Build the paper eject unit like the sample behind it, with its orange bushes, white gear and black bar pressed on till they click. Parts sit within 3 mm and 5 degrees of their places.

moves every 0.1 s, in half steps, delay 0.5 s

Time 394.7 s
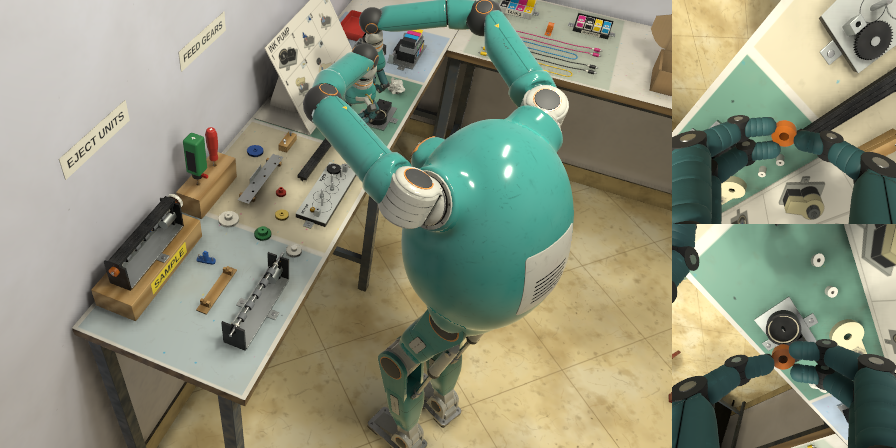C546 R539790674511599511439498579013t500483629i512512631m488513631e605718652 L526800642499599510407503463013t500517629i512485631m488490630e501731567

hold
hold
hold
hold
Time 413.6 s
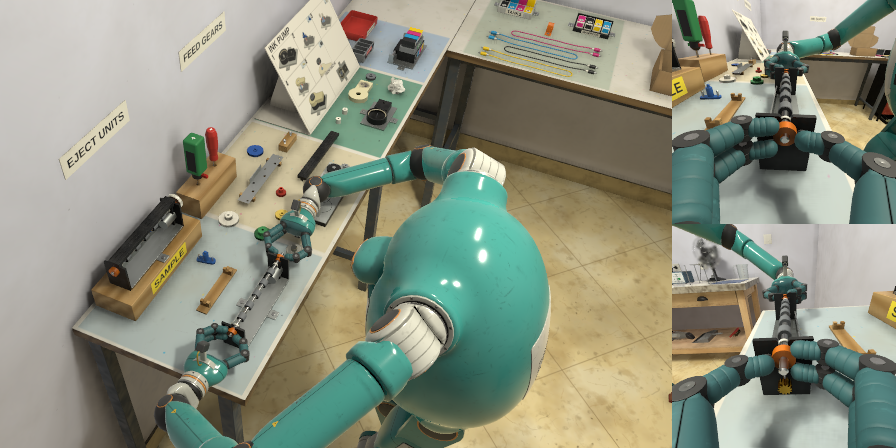C546 R478810518464513407407500536014t500483629i512514632m488513633e571790589 L455811462537516592593501463014t500518629i512488631m488487632e476761364

R504424513541506451500 L492492479t500500501
R503422510543510452500 L492486479
R503424512544514454500 L492480479t500499500
R508438521545518456500 L490474480
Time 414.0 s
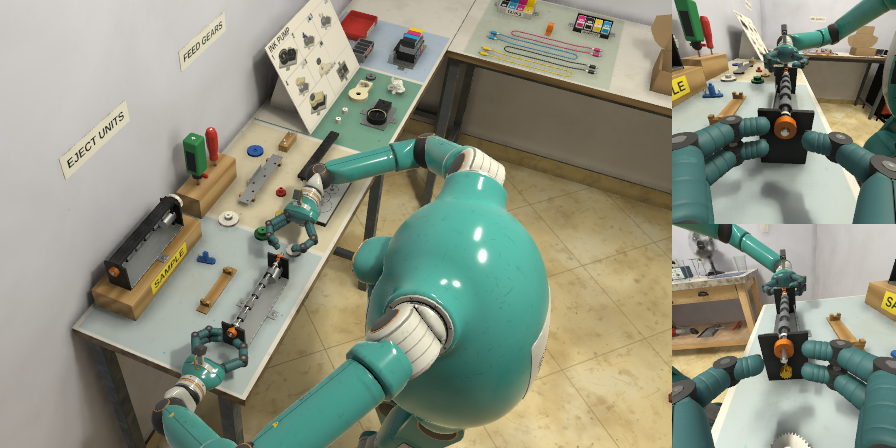C546 R481805525466525409407507537038t500471629i512526632m488526632e573784593 L454810459537516592593501463029t500525629i512479631m488478631e476761363

R512462530546520458500e461412488 L490470480
R512506525545522460500e453440481 L493466481
R508546516547524464500 L494464483
R504568509550524467500 L492466484
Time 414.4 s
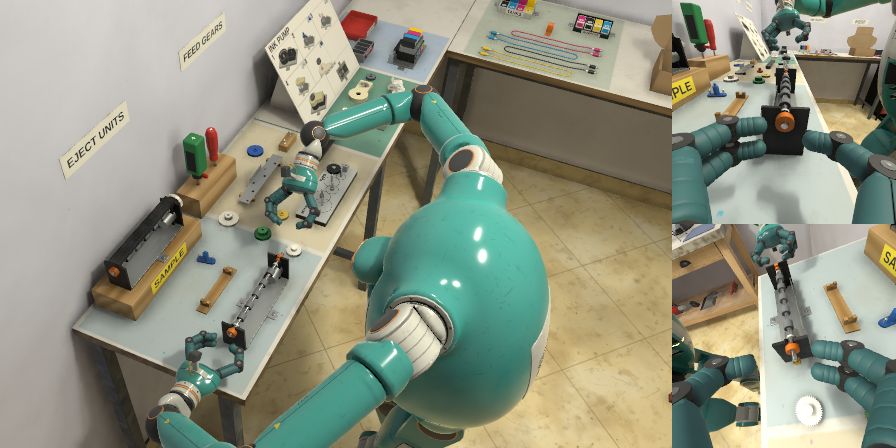C546 R482790529477562425416525548048t500467630i512532631m488532631e565752602 L452808455537516592593501463031t500525630i512477631m488477631e477759361

R501572506551524468500 L492464484
R502572504551526473500 L492464484
R503570501551526477500 L492466484
R503558501541520484500 L496470487
